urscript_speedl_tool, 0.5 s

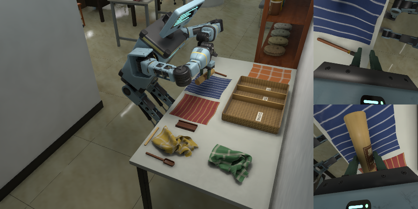R 270 918 1522, -1 100 0, 75 0 -67, 44. L 277 933 1733, 0 100 0, -88 0 47, 24. Base. Camera 1825, -4 60 80, 100 7 0

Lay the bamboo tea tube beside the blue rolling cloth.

speedl(in_tool([0.086, -0.025, 0.077, 0.00, 0.01, -0.39]), a=5) # right
rq_move(165) # right
speedl(in_tool([0.000, 0.000, 0.000, 0.00, 0.00, 0.00]), a=5) # left
rq_move(201) # left
set_base([0.000, 0.000, 0.000])
